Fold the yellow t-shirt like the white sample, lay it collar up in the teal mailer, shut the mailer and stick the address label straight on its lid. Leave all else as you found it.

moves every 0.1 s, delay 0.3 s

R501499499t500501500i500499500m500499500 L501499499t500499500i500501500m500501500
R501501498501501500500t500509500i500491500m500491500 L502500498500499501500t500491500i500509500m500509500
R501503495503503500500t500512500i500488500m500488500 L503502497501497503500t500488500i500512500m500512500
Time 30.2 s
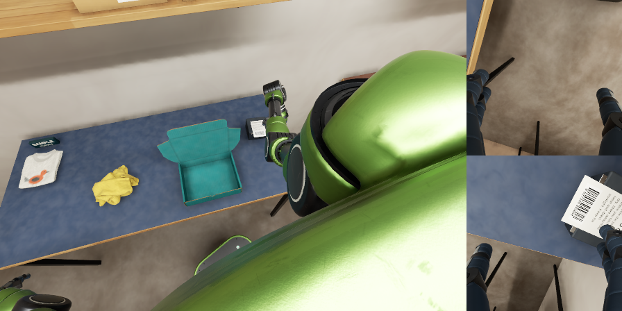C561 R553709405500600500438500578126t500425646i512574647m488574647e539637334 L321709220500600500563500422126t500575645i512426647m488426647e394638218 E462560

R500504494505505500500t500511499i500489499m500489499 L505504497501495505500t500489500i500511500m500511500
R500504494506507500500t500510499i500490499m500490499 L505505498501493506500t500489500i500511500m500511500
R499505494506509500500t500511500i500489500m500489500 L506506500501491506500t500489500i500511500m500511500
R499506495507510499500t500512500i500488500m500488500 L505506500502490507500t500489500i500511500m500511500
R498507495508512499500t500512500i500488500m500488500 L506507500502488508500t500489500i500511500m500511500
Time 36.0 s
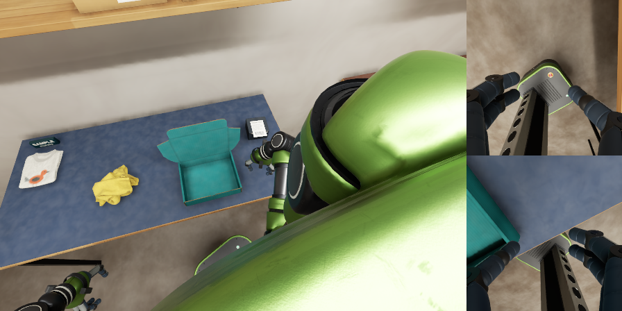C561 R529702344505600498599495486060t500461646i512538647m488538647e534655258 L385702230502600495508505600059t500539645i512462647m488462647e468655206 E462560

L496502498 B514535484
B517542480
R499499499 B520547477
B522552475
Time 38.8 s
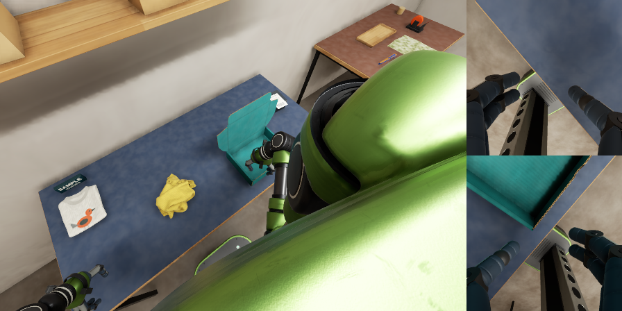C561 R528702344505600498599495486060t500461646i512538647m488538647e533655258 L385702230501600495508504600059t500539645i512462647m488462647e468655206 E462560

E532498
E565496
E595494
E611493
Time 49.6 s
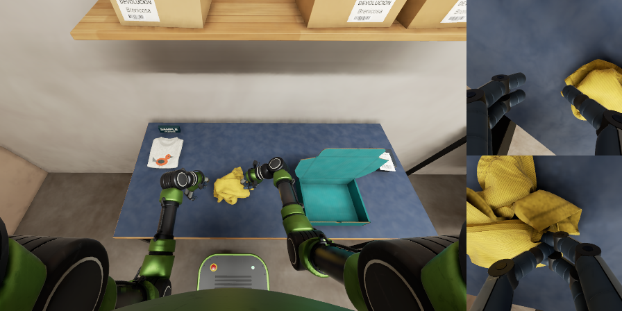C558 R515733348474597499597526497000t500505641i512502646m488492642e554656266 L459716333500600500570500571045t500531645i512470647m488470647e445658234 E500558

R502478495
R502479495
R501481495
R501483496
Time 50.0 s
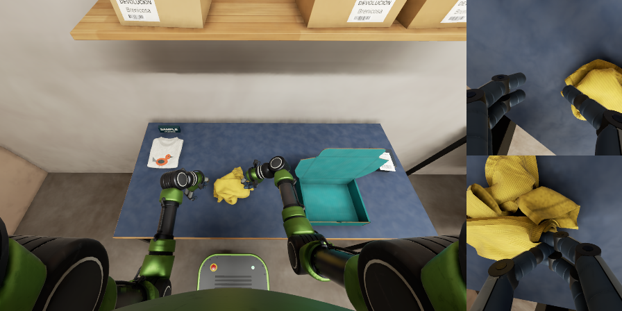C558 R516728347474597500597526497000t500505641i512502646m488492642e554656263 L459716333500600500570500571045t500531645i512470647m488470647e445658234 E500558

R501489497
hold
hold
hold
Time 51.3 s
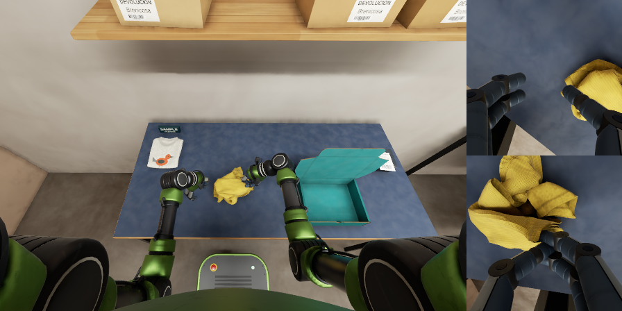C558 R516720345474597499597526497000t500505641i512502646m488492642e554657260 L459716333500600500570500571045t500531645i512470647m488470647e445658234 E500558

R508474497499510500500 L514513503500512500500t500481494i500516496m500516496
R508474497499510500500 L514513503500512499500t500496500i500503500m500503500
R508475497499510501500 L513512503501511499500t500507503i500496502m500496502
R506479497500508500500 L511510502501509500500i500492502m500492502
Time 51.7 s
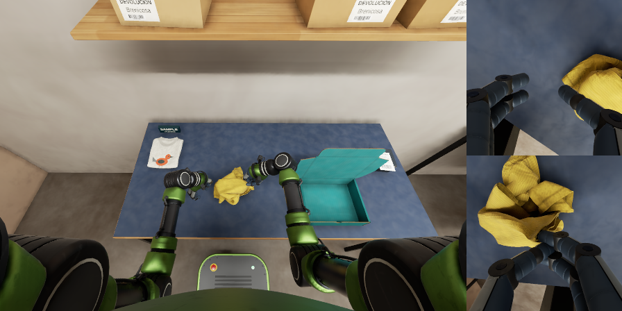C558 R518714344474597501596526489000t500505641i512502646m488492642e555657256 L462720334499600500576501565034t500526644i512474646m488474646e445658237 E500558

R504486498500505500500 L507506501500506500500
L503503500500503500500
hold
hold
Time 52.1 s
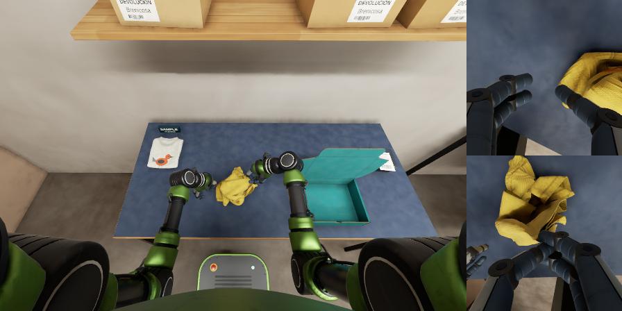C558 R521705344474597503594526478000t500505641i512501646m488492642e555658252 L467724335500600500585500553030t500524645i512477646m488477646e445658240 E500558

L500499499
hold
hold
L500499499
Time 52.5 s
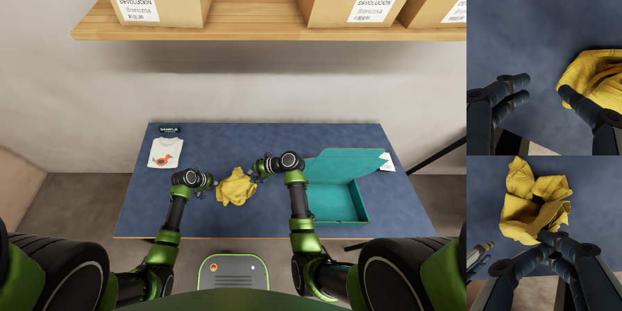C558 R521703344474597504594526476000t500505641i512501646m488492642e555658251 L467725336500600500586500551034t500526646i512475646m488475646e445658241 E500558

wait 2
L503502499500502500500t500497499i500501500m500501500
L508506499500505500500t500487496i500509498m500509498
L513511499500508500500t500496499i500502500m500502500
L516514499500510500500t500489497i500509498m500509498
L518515499500512500500t500505502i500499501m500499501
L517516498500514500500i500498501m500498501
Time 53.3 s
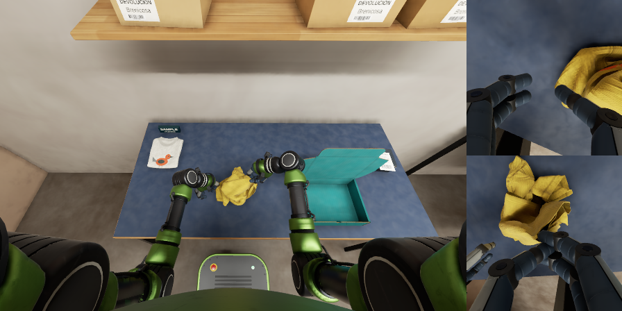C558 R521703344474597504594526476000t500505641i512501646m488492642e555658251 L469726336500600500588500548023t500519644i512479646m488479646e445658242 E500558

L516517498500516500500
L513519499500516499500
L510521499500512499500
L506522499500508500500
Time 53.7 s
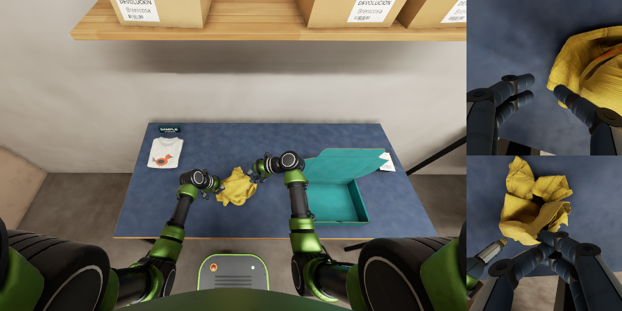C558 R521703344474597504594526476000t500505641i512501646m488492642e555658251 L475732336499600500594501534025t500521645i512479646m488479646e445658245 E500558

L503519499500504500500
L502516498500503500500
L501509499
hold
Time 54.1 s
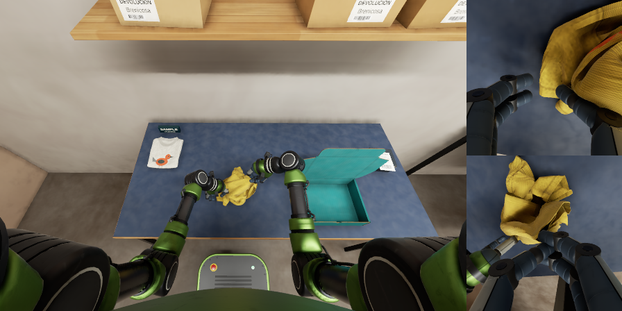C558 R521703344474597504594526476000t500505641i512501646m488492642e555658251 L478740336499600500598501520027t500523645i512478646m488478646e446658250 E500558

hold
Lt500502501
Lt500503501
Lt500498501i500504500m500504500
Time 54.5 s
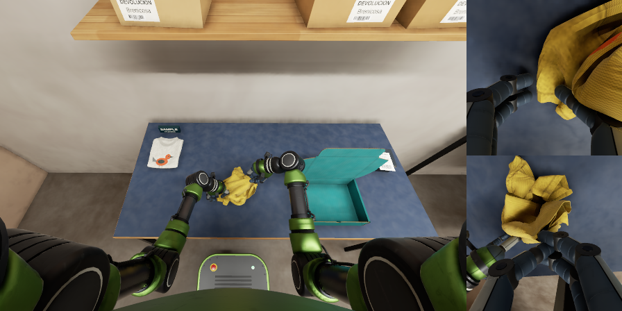C558 R521704344474597504594526476000t500505641i512501646m488492642e555658251 L479742336500600500598500519026t500521645i512478646m488478646e447658253 E500558

Lt500497501i500505500m500505500
L499502498
Lt500496500i500505500m500505500
L498502498t500496500i500505500m500505500
Lt500496500i500505500m500505500
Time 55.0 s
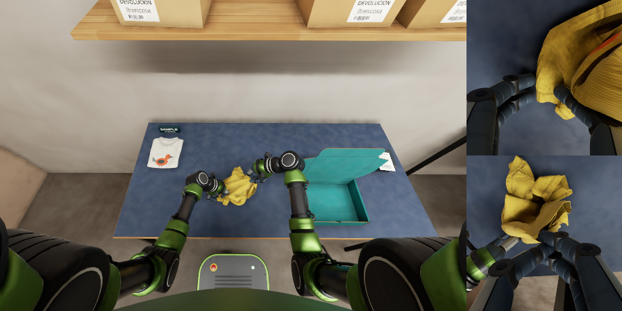C558 R521704344474597504594526476000t500505641i512501646m488492642e555658251 L479742336501600500598499518020t500519645i512482646m488482646e447658253 E500558

Lt500496501i500505500m500505500
Li500505500m500505500
Lt500496500i500505500m500505500
Lt500495500i500505500m500505500
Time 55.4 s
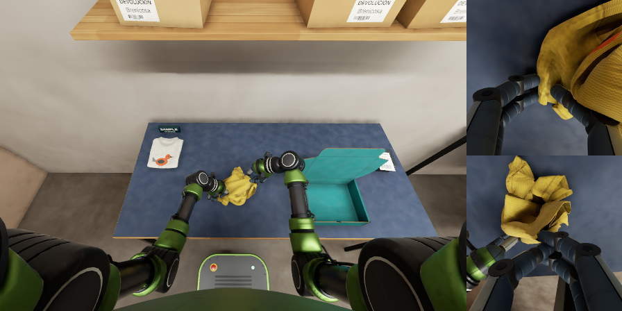C558 R521703344474597504594526476000t500505641i512501646m488492642e555658251 L479742336500600500598500519011t500516645i512487647m488487647e447657253 E500558

Lt500495500i500505500m500505500
Lt500496500i500505500m500505500
Lt500502501i500506500m500506500
Lt500499500i500502499m500502499
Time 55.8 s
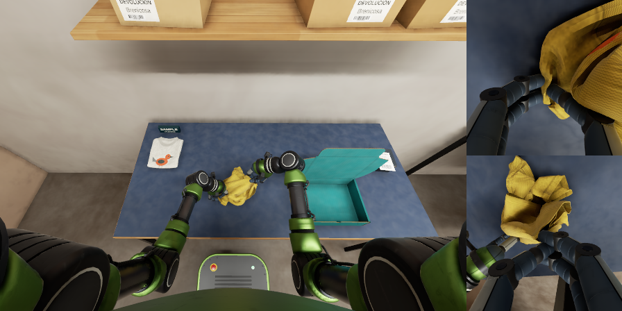C558 R521703344474597504594526476000t500505641i512501646m488492642e555658251 L479742336500600500598500519001t500511645i512493647m488492647e447658253 E500558

Lt500485493i500512494m500512494
Lt500473485i500521488m500521488
Lt500467477i500527483m500527483
Lt500468479i500526484
Lt500469479m500526484
hold
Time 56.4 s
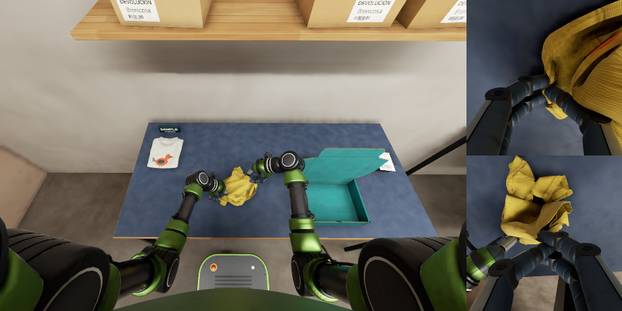C558 R521703344474597504594526476000t500505641i512501646m488492642e555658251 L479742336500600500598500519000t500508645i512497646m488497646e447658253 E500558

L498500498
R499498499 L497495498501500499500
R499497498501501501500 L495488498501499499500
R498495497 L493480499502499498500
R497494496 L491474500502499497500
R497491497502500501500 L490469500502499496500
R497489497 L489464501502498495500
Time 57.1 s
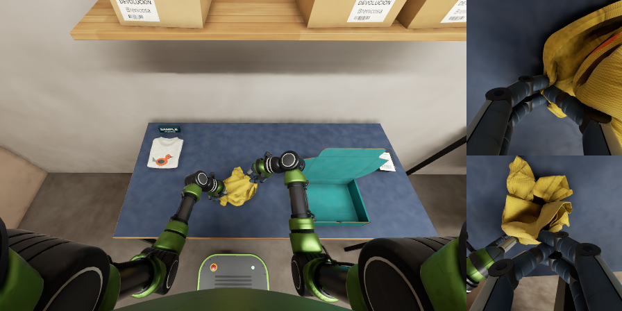C558 R521703344474596504593526476000t500505641i512501646m488492642e555658251 L478741335501600501598499519000t500508644i512497646m488497646e446658251 E500558

R497487498502501501500 L488460502502498495500
R496485498502501501500 L487457502502498495500
R497483498502501501500 L488456503503498495500
R498481498502501502500 L488455503503498495500
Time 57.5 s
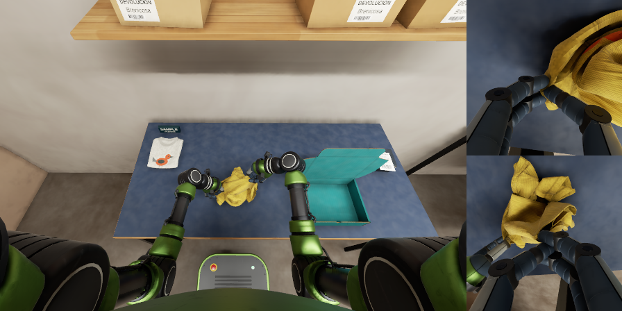C558 R520700343473596506593528476000t500505641i512501646m488492642e555658249 L474728336506600504598493521000t500508644i512497646m488497646e445658245 E500558

R499480498502501502500 L488455503503498495500
R499480498503501502500 L488455504503499494500
R500478499504501503500 L488456505504498493500
R500476500505501503500t500519485i500481488 L488456505505498492500
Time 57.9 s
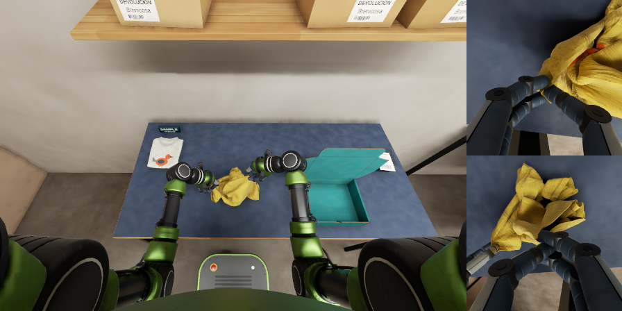C558 R519694343471595509592530475000t500505641i512501646m488492642e555658248 L470713337512599508596486523000t500508644i512497646m488497646e445658243 E500558

R500474501505502503500 L487456506506498492500
R500472502505502503500 L488455506506498492500
R501470503505502504500t500485507i500512505m500513506 L488455507505498492500
R501468504505502504500 L489456507505498492500
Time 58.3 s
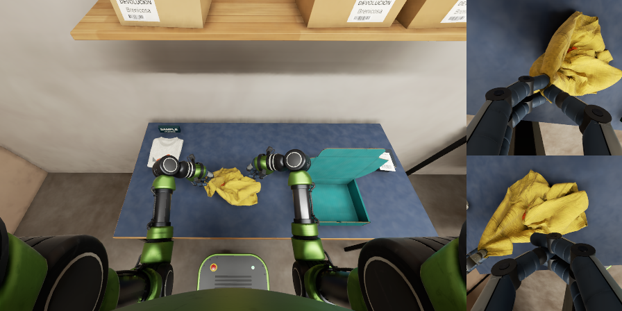C558 R519687343469594513591534475000t500510639i512493642m488491641e555658246 L467699339519597512595478524000t500508644i512497646m488497646e445658242 E500558

R501467504505502504500i500510504 L490456508505498492500
R500466504505501504500t500488504m500510504 L491456508505498492500
R500465504505501504500 L492455508506498491500
R500464504505501505500i500509504 L494455507506498491500
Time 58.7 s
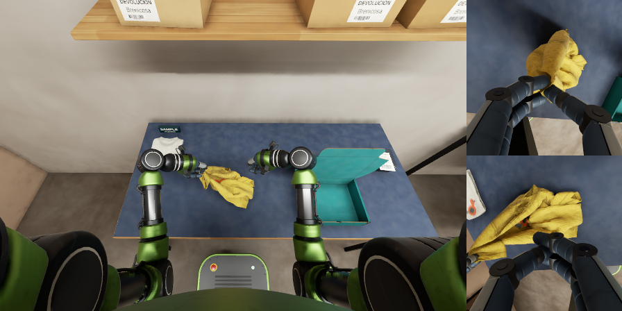C558 R519677344465592520589539475000t500506641i512496644m488494643e556658246 L462683342528594520591467524000t500508644i512497646m488497646e445658244 E500558

R501463504506501507500m500511505 L496454507506498490500
R501462505506501508500 L497454507506498490500
R502461506506501509500t500488505 L498455507505499490500
R501460506506501510500i500510505 L498455507506499490500
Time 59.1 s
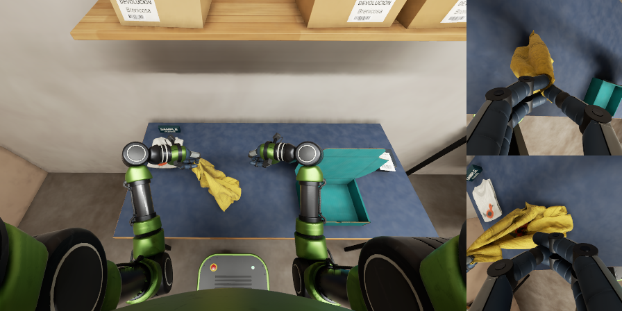C558 R519664346461588526586545476000t500506640i512495643m488494642e556658249 L460667345537589527587456524000t500507644i512497646m488497646e444658248 E500558

R501459506506501510500t500488504 L498455507506499490500
R501459507506501510500i500511505m500512506 L498456507506498490500
R501459507506501509500 L498458506505498491500
R501462506505501508500t500489504i500511505m500512506 L499462505505499491500
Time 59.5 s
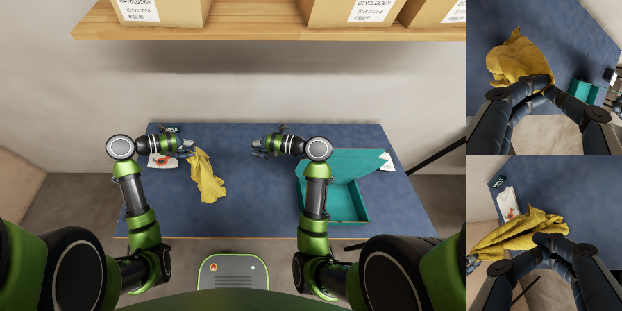C558 R519651349452582532580556479000t500505640i512495643m488494642e556658252 L459651348547582534580445522000t500507644i512497646m488497646e442657254 E500558

R501466505505501507500 L499466504504499492500
R501472505504501506500i500512506 L499471504504499494500
R500477504503500505500t500489503 L500477503503499495500
R500482503502500504500 L500483502503500496500
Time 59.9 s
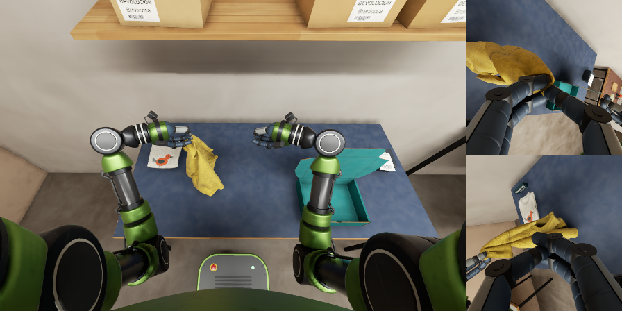C558 R519636351443573538573566482000t500504639i512494643m488493642e557657257 L458636351555573540573435519000t500507644i512497646m488497646e439656259 E500558

L500490500
R501495499t500491503i500512506m500513506
Rm500513506
R500499498501500500500t500491503
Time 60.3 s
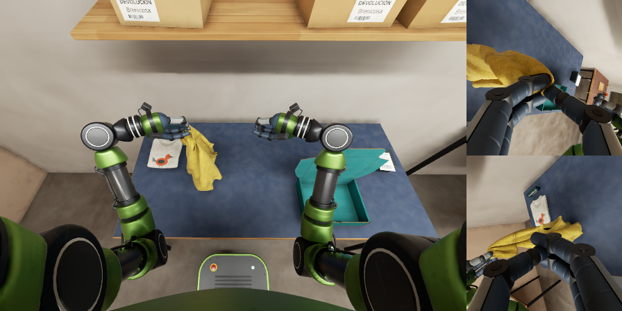C558 R519627353439568541569571484000t500503638i512493643m488492642e558656261 L458627353560568543568429517000t500507644i512497646m488497646e437656262 E500558

Rt500491502
hold
hold
Rt500491502
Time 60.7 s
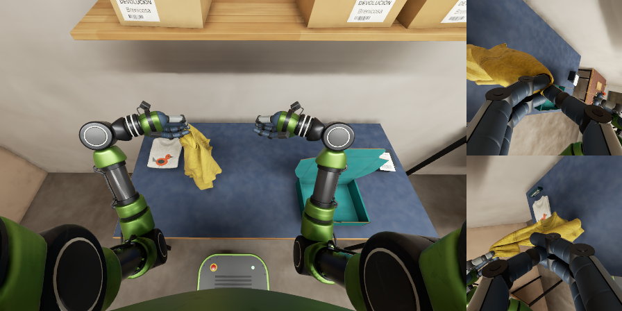C558 R519626354439567541568572485000t500503638i512492642m488492642e558656262 L458626353560567544568428516000t500507644i512497646m488497646e437655263 E500558

Rm500514507
hold
Rt500491502
hold
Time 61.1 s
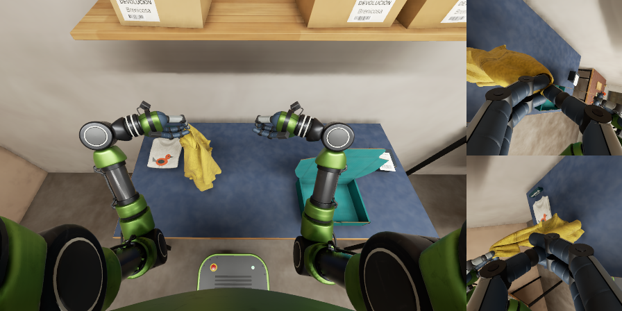C558 R519626354439567542568572485000t500502637i512491642m488490641e558656261 L458626353560567544568428516000t500507644i512497646m488497646e437655263 E500558

hold
hold
hold
hold
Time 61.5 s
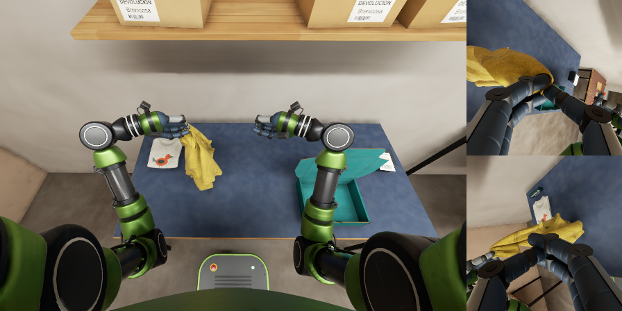C558 R519626354439567542568572485000t500500637i512490641m488489641e558656261 L458626353560567544568428516000t500507644i512497646m488497646e437655263 E500558

hold
hold
hold
hold
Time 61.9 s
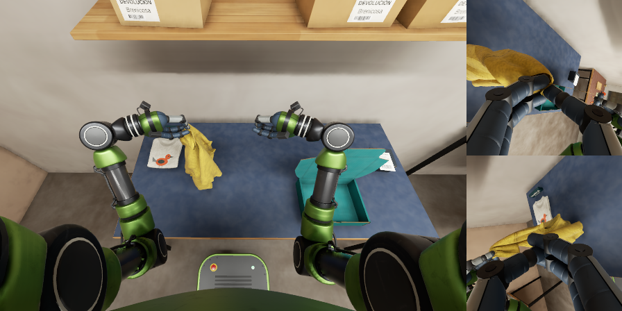C558 R519626354439567542568572485000t500500637i512490641m488489641e558656261 L458626353560567544568428516000t500507644i512497646m488497646e437655263 E500558

hold
hold
hold
hold
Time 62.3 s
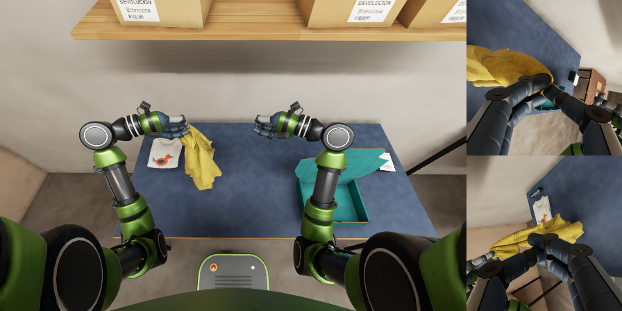C558 R519626354439567542568572485000t500500637i512490641m488489641e558656261 L458626353560567544568428516000t500507644i512497646m488497646e437655263 E500558

hold
hold
hold
hold
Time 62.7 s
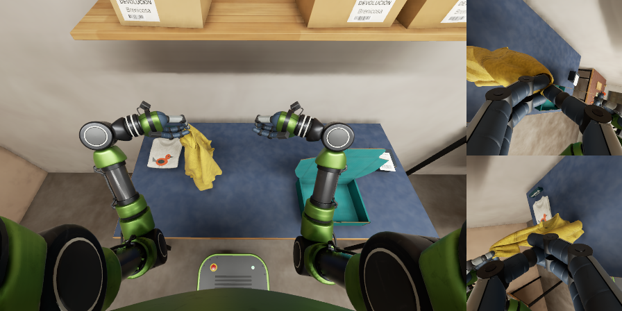C558 R519626354439567542568572485000t500500637i512490641m488489641e558656261 L458626353560567544568428516000t500507644i512497646m488497646e437655263 E500558

hold
R500503498502499500500t500493501i500516508m500516508 L501498499500501499500
R500506497504498499500t500485503i500524509m500524510 L501497498500502498500
R500511496507496498500t500469505i500535510m500535510 L501496498501503497500
R499513495510495497500t500461504i500549509m500549509 L501495498501504497500
R498517494512494497500t500459504i500549510m500549510 L501494497502506496500
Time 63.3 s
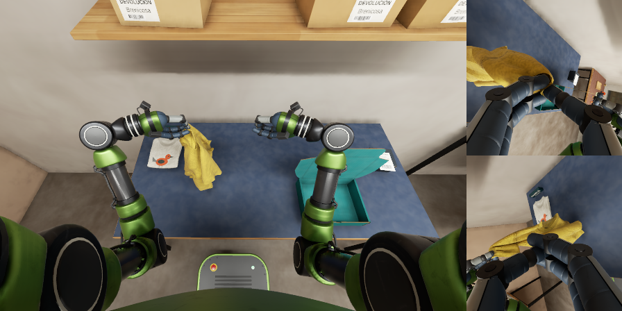C558 R519627353438566542568572486000t500500636i512489641m488489640e558656261 L458626353561567543567428516000t500507644i512497646m488497646e437655263 E500558

R498520493514493496500t500465504 L501493497502507496500
R498522492515492496500t500488501i500516500m500516500 L501492497502507495500
R498523492516491495500t500498502i500505499 L502492497502507495500
R498523493516491495500t500501503m500501499 L502492497502508494500
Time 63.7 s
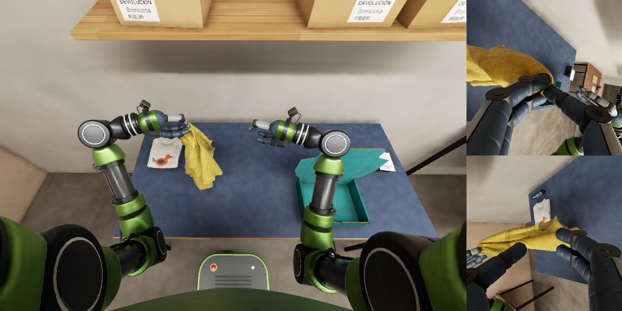C558 R518632352438563546571571499047t500465640i512529650m488528649e557657256 L459624352566563540565425511000t500507644i512497646m488497646e436655264 E500558

R498523493516491495500t500502502i500500498 L502492497502508494500
R498523493515492496500t500502502m500499499 L502492497502508494500
R498523492515492496500i500499499 L502492497502508495500
R498524492516492496500t500502501m500500499 L503492497502508495500
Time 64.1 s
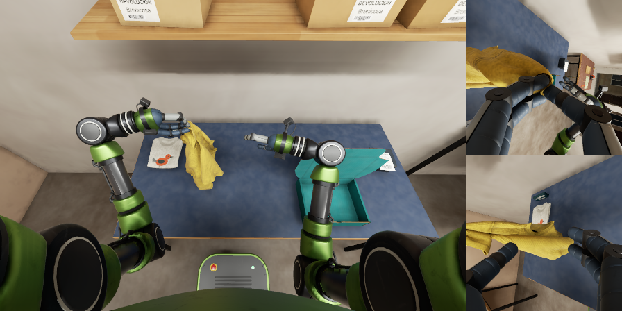C558 R518640350436557551574564520060t500460642i512537649m488537649e556658249 L459622351573558535561421503000t500507644i512497646m488497646e435654267 E500558

R498524492516491495500m500500499 L503492497502507495500
R498523493516491495500t500501501i500499499 L503492497502507494500
R498523493515491495500t500501501 L502492497501507494500
R499523493516492495500 L502492497501508494500
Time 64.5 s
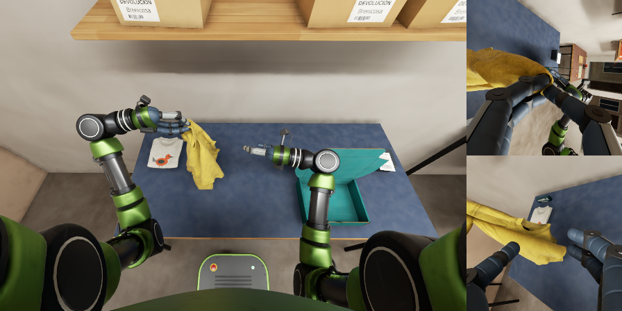C558 R517648348433550555574555539057t500462644i512537648m488536648e555658243 L460619351580552529556417496000t500507644i512497646m488497646e434653269 E500558

R499523493516492495500t500501501 L502492497502508495500
R498523493516492495500 L502493497502508495500
R498523493515491496500 L502493497502508495500
R498524493515491496500m500499499 L503492497502508494500
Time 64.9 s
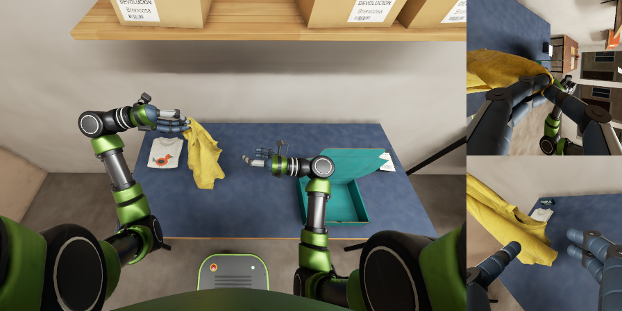C558 R516657346430542557571541557056t500463645i512535647m488536647e555658241 L461616350586546523549413490000t500507644i512497646m488497646e433653272 E500558

R499523493515491495500 L503492497502508494500
R499523493515492495500 L503492497502507495500
R499522493515492495500 L502493497502507495500
R498520494514493496500 L502493497502506495500
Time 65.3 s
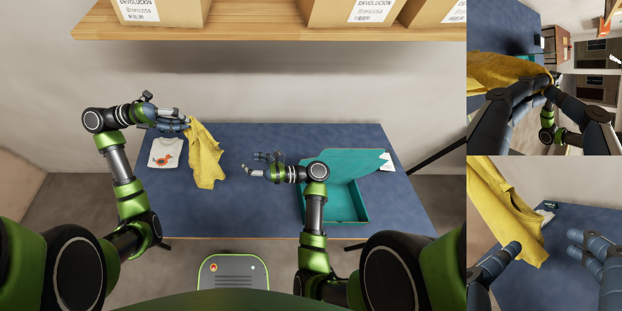C558 R515665344425535557566526571055t500463646i512535647m488535647e555658239 L462614349591540515542411483000t500507644i512497646m488497646e432651275 E500558

R498517495512494496500 L502494497501506496500
R499513496509495497500 L502495497501505497500
R500510496507496498500 L501496498501504498500
R500506497
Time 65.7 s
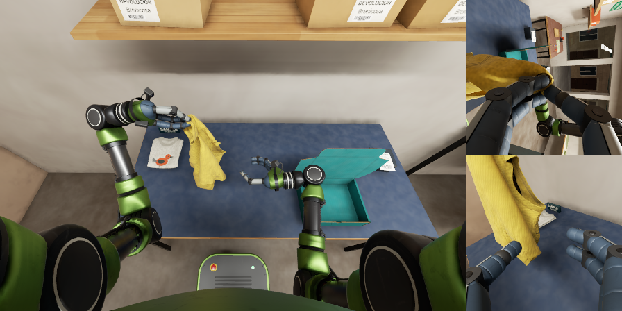C558 R515673342422528556560509580055t500463646i512535647m488535646e555658239 L463611348594534508535409478000t500507644i512497646m488497646e432650277 E500558

R500503498502499499500
L501499498
hold
hold
